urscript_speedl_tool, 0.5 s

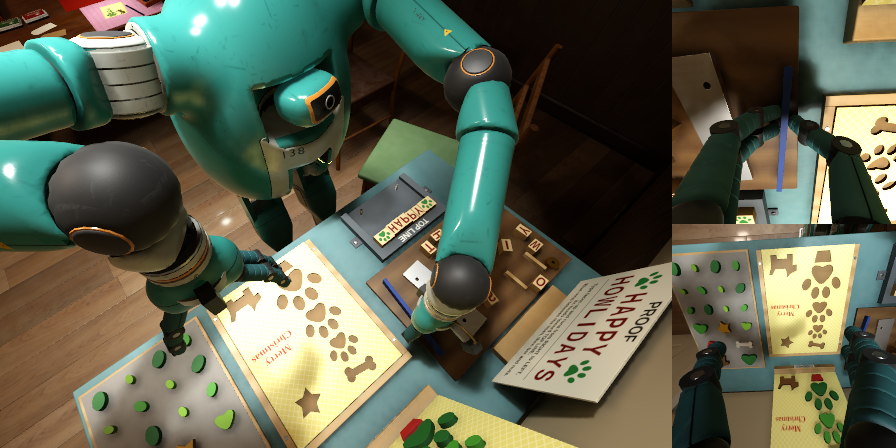R -145 399 126, 0 100 0, 78 0 63, 126, tips 0 -75 146, 12 74 147, -12 74 147. L 151 633 158, 0 100 0, -83 0 -55, 7, tips 0 13 145, 12 -11 147, -12 -12 146. Base. Camera 664, -2 85 53, 100 3 0

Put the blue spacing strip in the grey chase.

speedl(in_tool([0.000, 0.000, 0.000, 0.00, 0.00, 0.00]), a=5) # right
rq_move(0) # right
set_thumb([0.000, 0.000, 0.000]) # right
set_index([0.000, 0.000, 0.000]) # right
set_middle([0.000, 0.000, 0.000]) # right
speedl(in_tool([0.000, 0.000, -0.018, 0.00, 0.00, 0.00]), a=5) # left
rq_move(255) # left
set_thumb([0.000, -0.017, -0.007]) # left
set_index([0.000, 0.011, -0.006]) # left
set_middle([0.000, 0.010, -0.005]) # left
set_base([0.000, 0.000, 0.000])
